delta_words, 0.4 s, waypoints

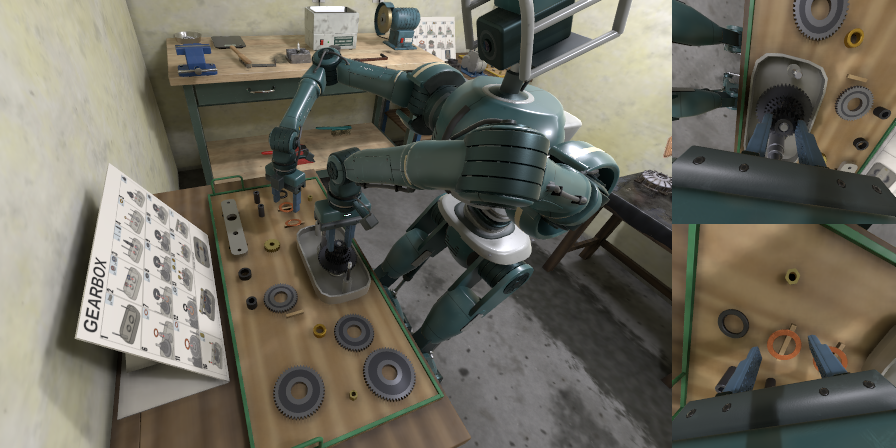R -107 639 776, 0 100 0, 83 0 -56, 66. L 44 549 532, 0 100 0, -93 0 -36, 33. Base. Camera 676, 4 68 73, 100 -7 0

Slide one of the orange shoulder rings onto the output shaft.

R right 1 down 7 away 1 tipaway 0 close 51 L right 1 down 27 tipaway 0 close 32 B500500500
